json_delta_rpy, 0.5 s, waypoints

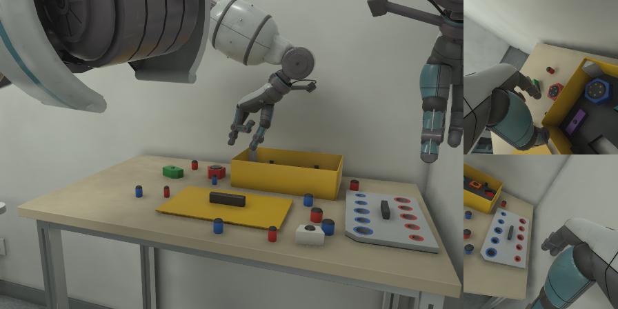R 444 -464 236, 0 0 -100, 100 0 0, 119, tips 21 -14 152, 30 130 154, 6 130 155. L 676 20 127, -29 3 -96, -4 -100 -1, 28, tips 19 -39 153, 30 -121 155, 9 -55 93. Base. Camera -178 -529 351, 79 56 -25, 58 -81 2

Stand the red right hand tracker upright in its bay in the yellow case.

{"right": {"position": {"x": 0.3, "y": 0.1, "z": 0.4}, "rotation": {"roll": -0.1, "pitch": 0.0, "yaw": 0.0}}, "left": {"position": {"x": -5.0, "y": 48.5, "z": -5.0}, "rotation": {"roll": 0.9, "pitch": -7.7, "yaw": -33.2}, "thumb": {"thumb_x": -0.3, "thumb_y": 0.5, "thumb_z": 0.0}, "index": {"index_x": -0.1, "index_y": 0.1, "index_z": 0.0}, "middle": {"middle_x": 0.0, "middle_y": 0.0, "middle_z": 0.1}}}
